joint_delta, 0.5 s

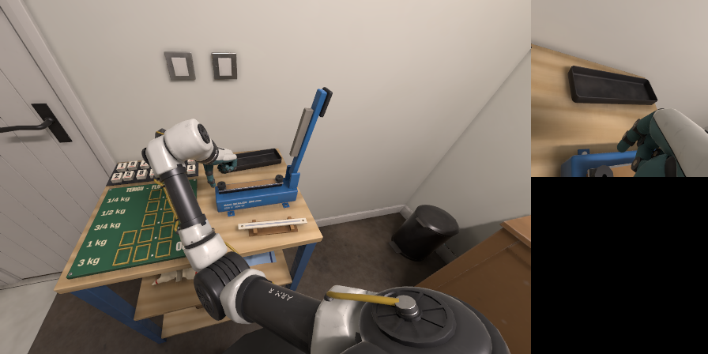R joints 48 -16 90 -48 -107 40, 566 -212 133, 0 0 -100, 56 -83 0, 35, tips 15 12 125, 15 81 126, 6 44 74, -10 41 66, -21 39 60. Torso joints 270. Base. Head -35 37. Camera 112 -51 555, 59 -45 -67, -56 -82 6

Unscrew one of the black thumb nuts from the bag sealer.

R462507502517529515485t500511500i500490500m500500501r500500500l500499499 B500500500
